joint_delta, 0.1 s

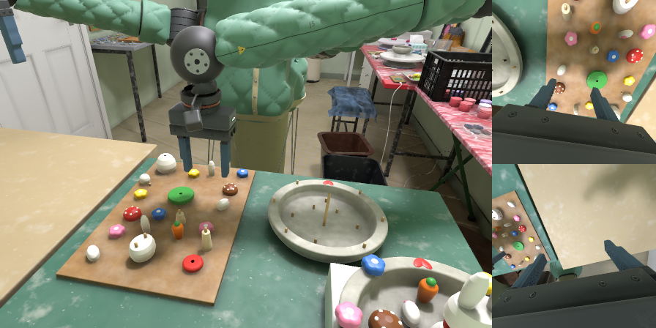R joints 114 52 -94 101 -73 101 -131, 755 -304 295, 0 0 -100, 0 -100 0, 110. L joints 112 35 -111 110 104 -76 70, 714 75 97, 0 0 -100, 0 -100 0, 66. Torso joints 486. Camera 1185 274 406, -83 -21 -51, -25 97 1

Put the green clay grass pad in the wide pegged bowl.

R501499500500501501500500 L480456497488487524533500 T499
